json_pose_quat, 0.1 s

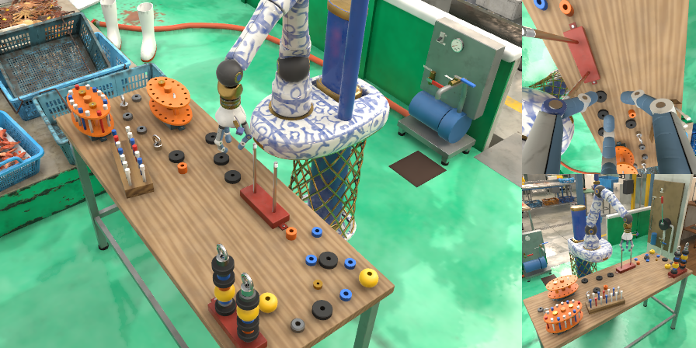R 397 136 265, 1 -1 -100, 70 -71 1, 39, tips 0 -28 147, 24 14 146, -23 14 147. Base. Camera 1091 1262 1326, -43 -61 -67, -82 58 1
{"arm": {"position": [0.397, 0.136, 0.265], "rotation": [0.004, 0.926, 0.378, 0.002], "gripper": 0.039, "thumb": [0.000, -0.028, 0.147], "index": [0.024, 0.014, 0.146], "middle": [-0.023, 0.014, 0.147]}, "base": [0.000, 0.000, 0.000]}

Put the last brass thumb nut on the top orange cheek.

{"arm": {"position": [0.397, 0.187, 0.266], "rotation": [0.004, 0.891, 0.453, 0.003], "thumb": [0.000, -0.027, 0.147]}}
